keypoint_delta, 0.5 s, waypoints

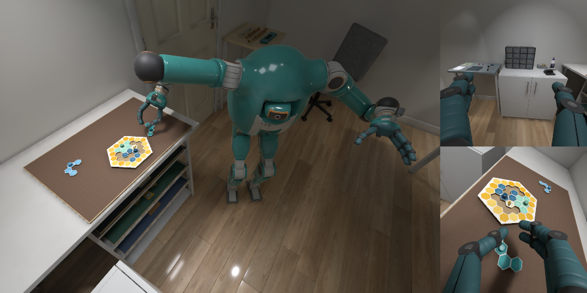R -302 663 691, -42 61 -67, -90 -38 22, 17, tips 0 -17 145, 12 17 147, -12 16 147. L 548 484 423, -47 7 -88, -88 3 48, 126, tips 0 75 145, 12 -74 147, -12 -74 147. Base. Camera 1596, 4 76 65, 100 -5 0

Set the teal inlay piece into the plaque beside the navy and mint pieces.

R509516519506500498513503493t500500500i500500500m500500500 L499501500500500501501500501 B499500500
